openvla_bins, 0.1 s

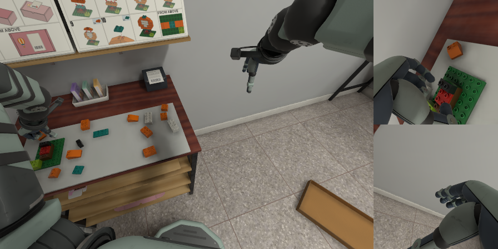R 184 -138 477, 0 61 79, 14 -78 60, 81, tips 13 -10 103, 18 89 104, 3 90 105, -11 90 102. L -534 48 602, 1 61 80, 100 2 -3, 24, tips 14 -14 91, 14 -65 91, 5 -36 59, -8 -35 51. Base. Camera 1398, 0 -61 -79

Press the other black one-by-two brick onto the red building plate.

128 128 128 128 128 128 255 128 128 128 128 128 128 128 128 128 128 128 128 136 129 131 127 140 145 76 128 128 128 128 128 128 128 128 128 128 128 128 128 128 128
